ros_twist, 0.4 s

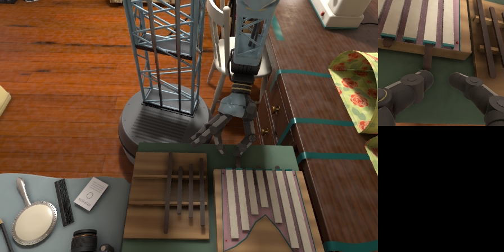R 442 419 44, 75 9 -65, 28 -94 19, 20, tips 0 -23 176, 30 122 159, 0 21 178, -30 122 159. Camera 852 397 706, -56 -16 -81, -30 95 2

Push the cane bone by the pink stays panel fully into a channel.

twist: {linear: {x: 0.062, y: 0.020, z: 0.002}, angular: {x: 0.00, y: 0.00, z: 0.00}}
gripper: {position: 0.020}
thumb: {thumb_x: 0.000, thumb_y: 0.000, thumb_z: 0.000}
index: {index_x: 0.000, index_y: 0.000, index_z: 0.000}
middle: {middle_x: 0.000, middle_y: 0.000, middle_z: 0.000}
ring: {ring_x: 0.000, ring_y: 0.000, ring_z: 0.000}
